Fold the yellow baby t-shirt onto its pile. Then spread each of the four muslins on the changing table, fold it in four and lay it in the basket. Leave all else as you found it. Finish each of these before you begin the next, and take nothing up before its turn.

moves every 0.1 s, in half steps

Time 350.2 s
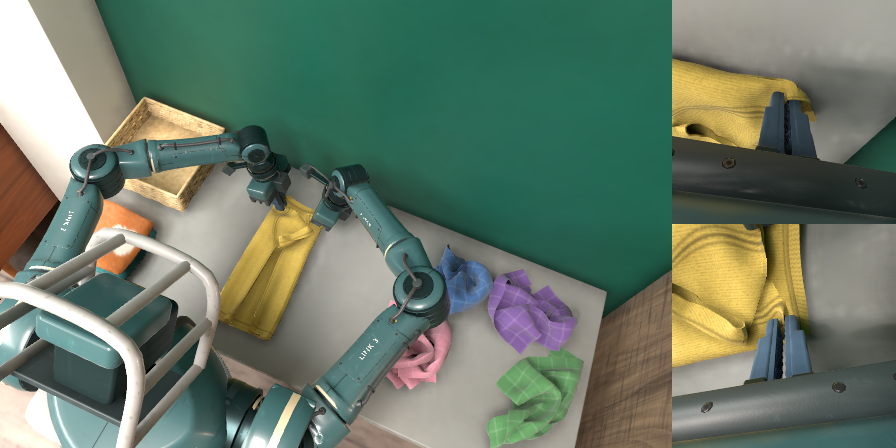C561 R506781409472595512539499592005e549712335 L484783418522597491539500592003e401724400

R498506496500500500490 L499504498
hold
L499504498
R501506497
hold
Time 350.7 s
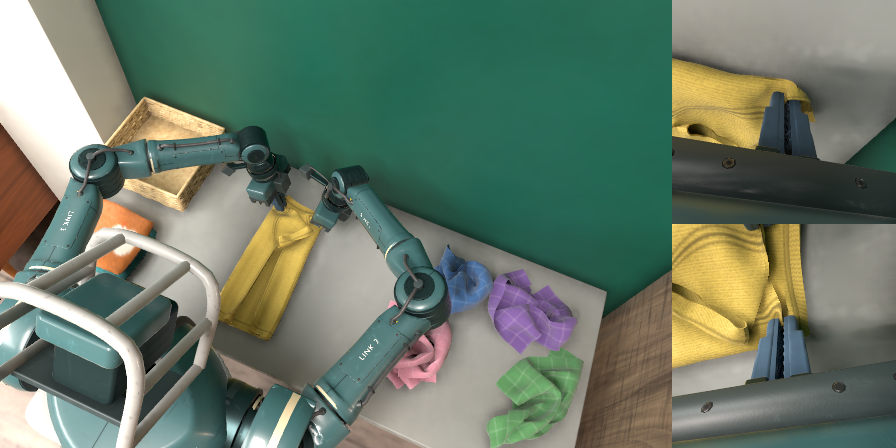C561 R506781409471595513539499592004e550712335 L484783418522597491539500592003e401724400

hold
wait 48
R500490496 L497490499
R500476494 L496474495
R497466493 L497464493
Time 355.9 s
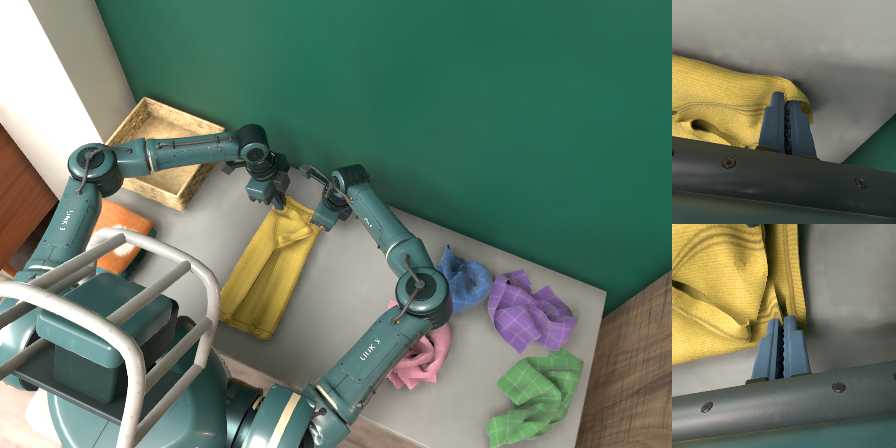C561 R506779408472595513539499592004e550711334 L483781418522597491539500592003e400722400

R496464491 L496464491
R495464489 L495464487
R493464483 L492462486e489476500
R493462477 L489460479e485472500
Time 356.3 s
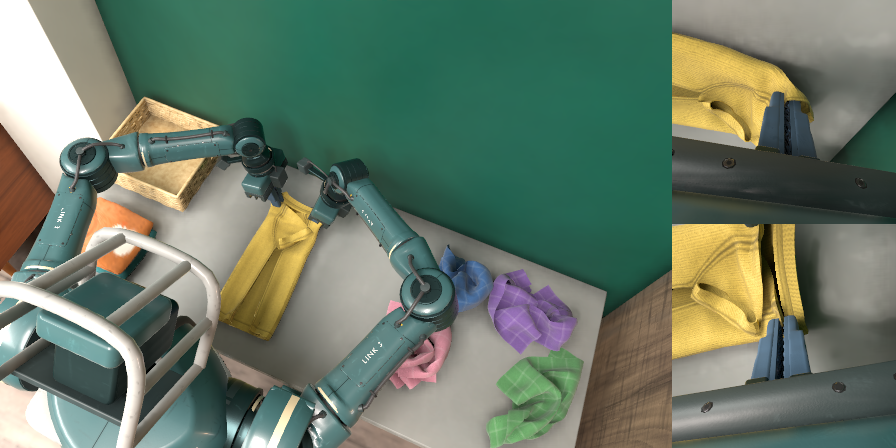C561 R505771406472595513539499592004e551707331 L482773415522597491539500592003e398718400

R490460472 L486458473
R484458463498500501500 L483458464
R481458456 L479458457
R480464452 L480464452
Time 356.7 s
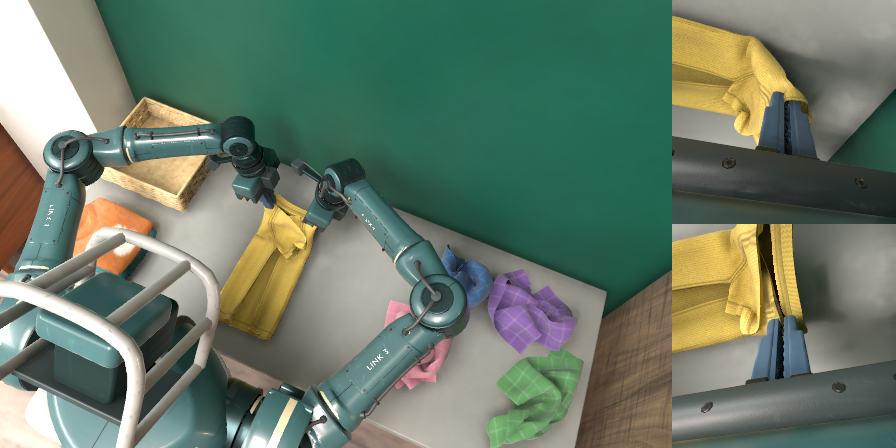C561 R502762398471595512539500592004e554701326 L479763407522597491539500592003e393713400

R482470451 L480470452
R482478453e510476472 L478480453
R481484454 L479484455e479480496
R481488454 L481488454e481486497
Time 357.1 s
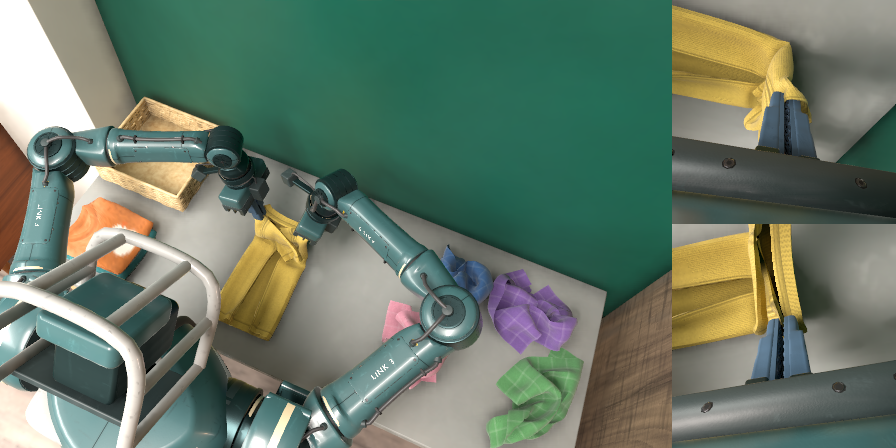C561 R497757387472595512539500592004e557696320 L474758397522597491538500592003e388710400

R481490456 L481490456e481490497
R481494454 L481496454
R481494456 L479496457
R488496472 L488496472
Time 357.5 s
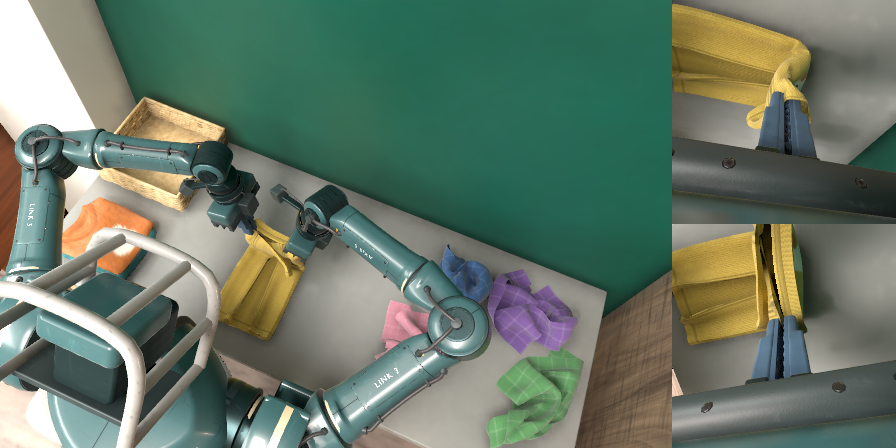C561 R493755377472595512539500592004e559694315 L470757387522597491538500592003e384708399

hold
hold
hold
hold
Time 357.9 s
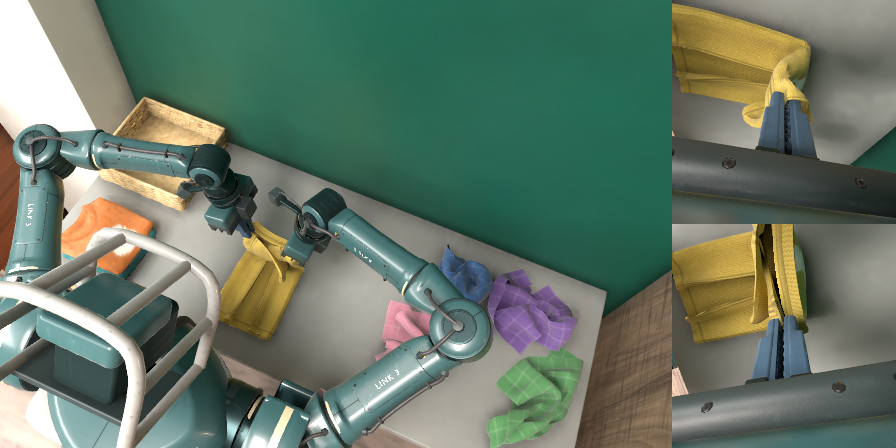C561 R493755376471595512539500592004e559694315 L470756386522597490539500592003e384708399

B499500500
R502500504 L502502504 B498500500
R503500507 L502500506 B497500500
R505500511 L504500509 B495500500
